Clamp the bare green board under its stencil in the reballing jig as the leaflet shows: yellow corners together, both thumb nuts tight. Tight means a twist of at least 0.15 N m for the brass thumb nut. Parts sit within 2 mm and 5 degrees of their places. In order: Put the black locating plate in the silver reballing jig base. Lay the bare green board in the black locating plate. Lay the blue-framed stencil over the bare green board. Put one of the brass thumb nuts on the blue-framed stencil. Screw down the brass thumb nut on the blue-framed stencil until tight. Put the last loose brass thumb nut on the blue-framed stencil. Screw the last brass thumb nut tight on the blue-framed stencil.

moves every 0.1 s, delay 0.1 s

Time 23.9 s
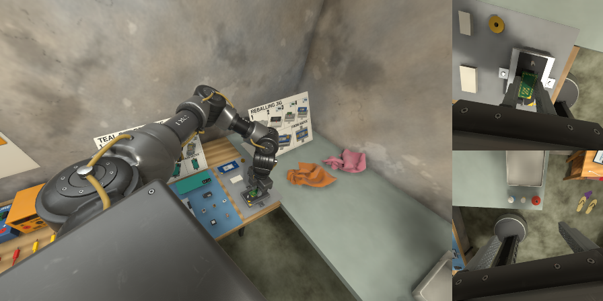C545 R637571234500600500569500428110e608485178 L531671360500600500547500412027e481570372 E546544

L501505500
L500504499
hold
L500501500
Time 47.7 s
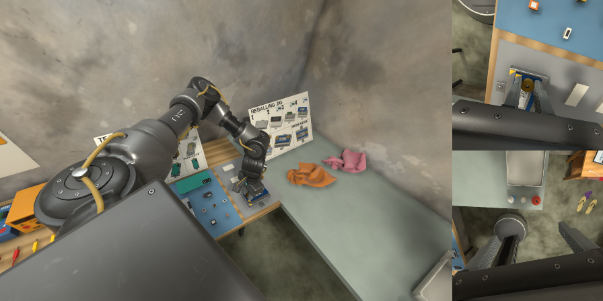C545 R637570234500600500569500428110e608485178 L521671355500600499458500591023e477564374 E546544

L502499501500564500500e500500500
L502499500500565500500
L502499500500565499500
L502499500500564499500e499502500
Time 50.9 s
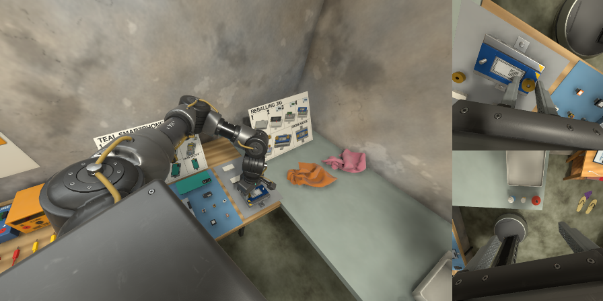C545 R637570234500600500569500428110e608485178 L522671355500600500436500423030e469578373 E546544

L500499500500435500500e499500500
L500500499500435500500e501499500
L500499500500435500500
L499500500500435500500e499504499
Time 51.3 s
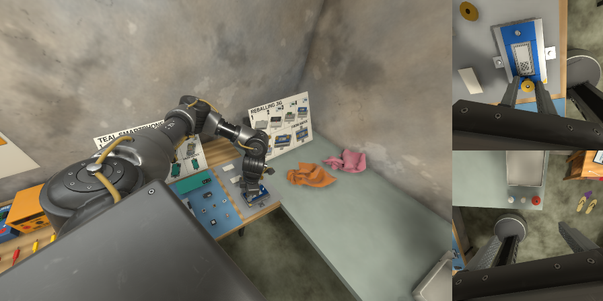C545 R637571234500600500569500428110e608485178 L522671355500600500520500402030e469578373 E546544

L499500500500439500500
L500500500500460500500
L500500500499484500500
L500500500500497500500
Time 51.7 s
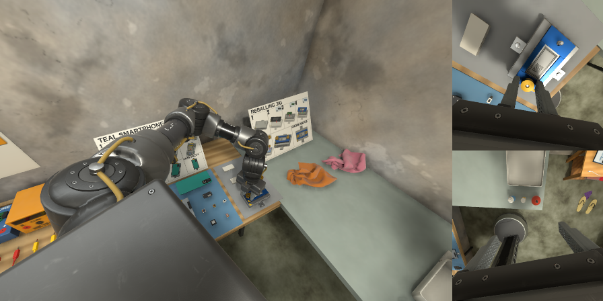C545 R637571234500600500569500428110e608485178 L521671355500600500577500437030e469580373 E546544

hold
hold
hold
L500500500500508500486
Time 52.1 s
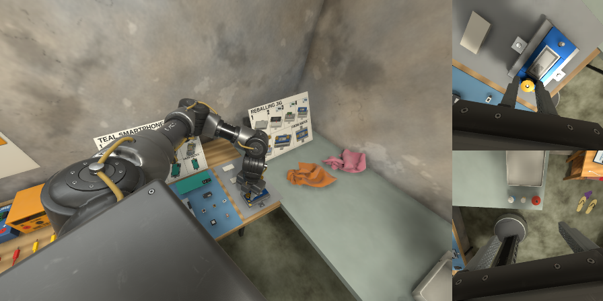C545 R637571234500600500569500428110e608485178 L521671355500600500578500437030e469580373 E546544

L500500500500519500500
L500500500500537500500
L500500500500553500500e503492502
L500500500500562500500
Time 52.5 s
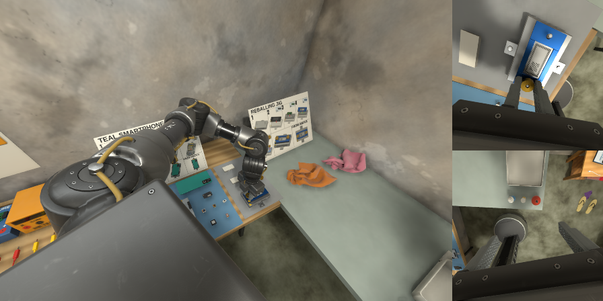C545 R637571234500600500569500428110e608485178 L521671355500600500551500414023e469579373 E546544

L500500500500565500492
L500500500500565500500e505491501
L500500500500565500500
L500500501500565500500
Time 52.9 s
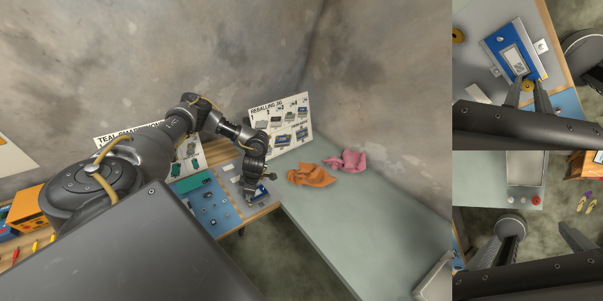C545 R637570234500600500569500428110e608485178 L522671355500600500466500406023e470576374 E546544

L500500501500565500500
L500500501500565500500e506489501
L500500501500565500500
L500500501500564500500
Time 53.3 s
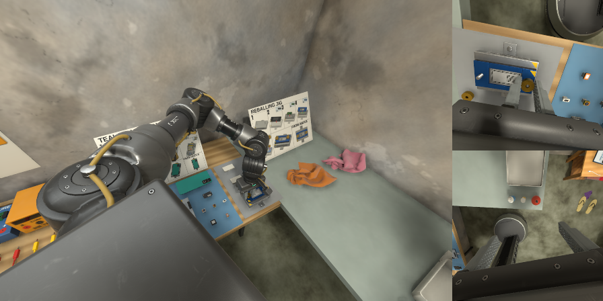C545 R637571234500600500569500428110e608485178 L521671355500600500405500468023e472572374 E546544

L501500501500565500500
L501500501500565499500e507490500
L501500501500565499500
L501500501500565499500
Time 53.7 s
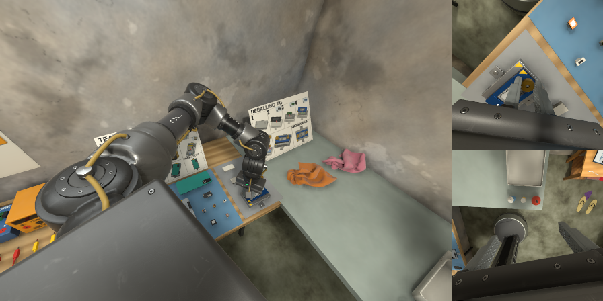C545 R637571234500600500569500428110e609485178 L521671355500600499416500555023e475568374 E546544

L501500501500565499500
L501500501500565499500e509488499
L501500501500564499500e504492500
L501500501500565499500e501497500
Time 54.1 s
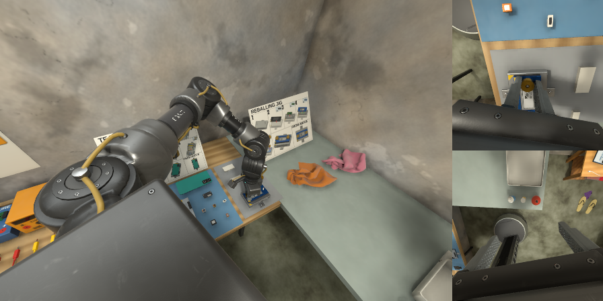C545 R637570234500600500569500428110e609485178 L521672355500600500490500599023e477565374 E546544

L502500500500566499500
L502500500500565500500e500501500
L501500500500564500500
L501500500500564499500
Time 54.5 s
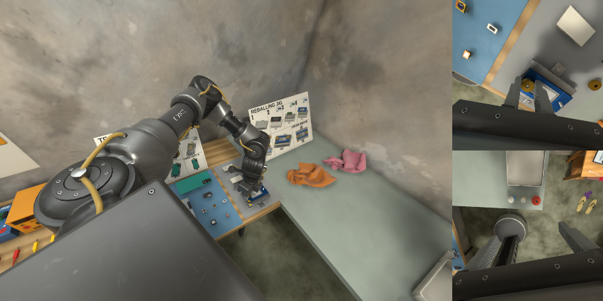C545 R637571234500600500569500428110e609485178 L521672355499600500572501569023e478563374 E546544

L501500500500561499500
L501500500500541500500
L501499500500517500500
hold
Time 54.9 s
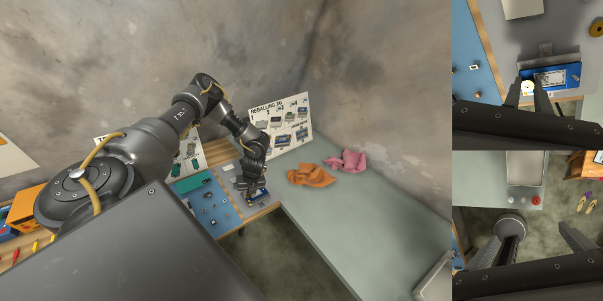C545 R637571234500600500569500428110e608485178 L521672355500600500600500508023e479562374 E546544

hold
hold
L501499500500492500515
L501499500500481500507
L501499500500462500500
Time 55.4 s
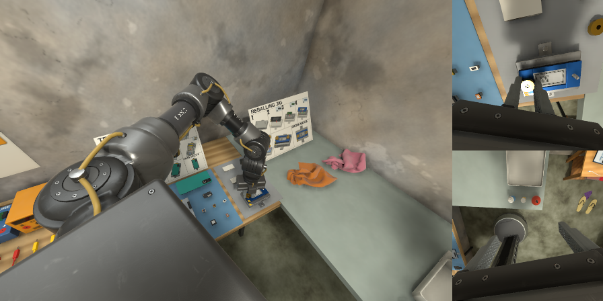C545 R637570234500600500569500428110e608485177 L521672355500600500599500510023e479562374 E546544

L499500500500446500500
L499501500500437500500
L500501500500436500500e495510500
L500500500500436500500
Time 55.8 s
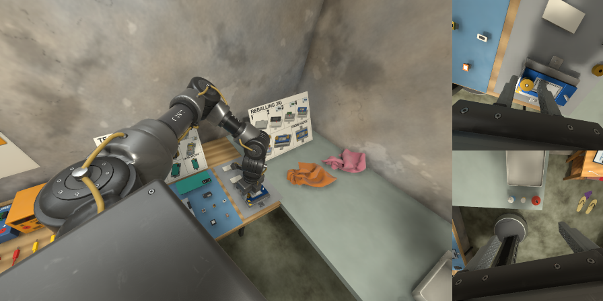C545 R637571234500600500569500428110e608485178 L521671355500600500572500569035e476565374 E546544

L500500499500436500500
L500500499500435500500
L500500500500434500500e495507500
L499500500500436500500
